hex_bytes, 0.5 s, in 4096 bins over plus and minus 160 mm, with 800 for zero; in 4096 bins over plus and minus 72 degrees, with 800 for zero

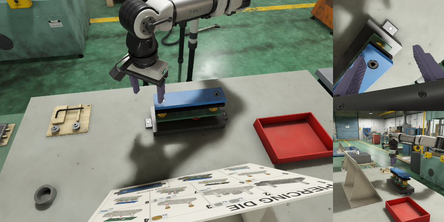R -57 415 394, 1 100 0, -88 0 47, 74. Base. Camera 568, 0 78 62, 100 1 0

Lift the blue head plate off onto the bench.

60D5416F0808808B2E535800800800
